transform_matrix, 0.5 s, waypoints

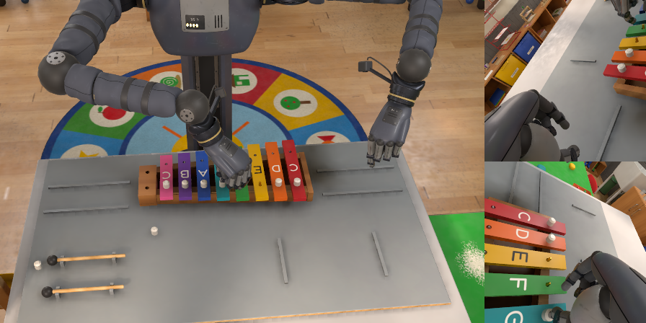R 530 43 90, -5 -9 -99, 48 87 -10, 14, tips 15 26 124, 15 68 125, 6 44 74, -10 40 66, -21 40 59. L 520 375 141, 0 0 -100, -84 55 0, 14, tips 15 -27 124, 15 -68 126, 6 -43 74, -10 -40 66, -22 -39 59. Camera 1476 -10 1104, -70 6 -71, 7 100 1
right matrix: -0.875 0.481 -0.047 0.530 0.483 0.871 -0.090 0.043 -0.003 -0.101 -0.995 0.090; gripper: 0.014; thumb: 0.015 0.026 0.124; index: 0.015 0.068 0.125; middle: 0.006 0.044 0.074; ring: -0.010 0.040 0.066; little: -0.021 0.040 0.059
left matrix: -0.550 -0.835 -0.001 0.520 -0.835 0.550 0.002 0.375 -0.001 0.002 -1.000 0.141; gripper: 0.014; thumb: 0.015 -0.027 0.124; index: 0.015 -0.068 0.126; middle: 0.006 -0.043 0.074; ring: -0.010 -0.040 0.066; little: -0.022 -0.039 0.059

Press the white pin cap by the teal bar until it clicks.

right matrix: -0.875 0.480 -0.054 0.529 0.483 0.871 -0.089 0.042 0.004 -0.104 -0.995 0.073; index: 0.015 0.067 0.125; middle: 0.006 0.044 0.073; little: -0.022 0.040 0.059
left matrix: -0.550 -0.835 -0.003 0.522 -0.835 0.550 0.002 0.375 0.000 0.003 -1.000 0.140; little: -0.021 -0.039 0.059
